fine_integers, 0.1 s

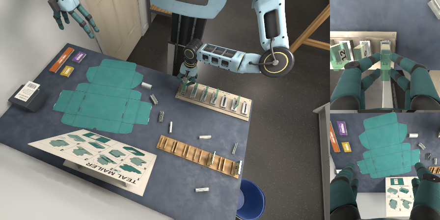R 333 -341 410, 0 0 -100, 0 100 0, 112, tips 19 -66 131, 19 66 131, -19 66 131, -19 -66 131. L 201 94 114, 1 0 -100, 0 -100 0, 13, tips 19 16 130, 19 -13 131, -19 -14 130, -19 15 130. Base. Camera 736 154 830, -41 -14 -90, -35 94 2
33269,-34147,40975,-2,-31394,-19,11170,1857,-6587,13115,1857,6577,13118,-1857,6575,13119,-1857,-6572,13121,20084,9415,11378,-31382,13,-86,1270,1868,1565,12991,1857,-1325,13074,-1857,-1390,13045,-1857,1509,13041,0,0,0

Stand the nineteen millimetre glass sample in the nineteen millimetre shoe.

33270,-34101,40985,-1,-31402,-12,11170,1857,-6583,13117,1857,6567,13123,-1857,6567,13123,-1857,-6567,13123,19979,9416,11307,-31443,6,46,0,1868,-149,12185,1857,1364,11539,-1857,1275,11605,-1857,-1149,11626,-4,-1,0
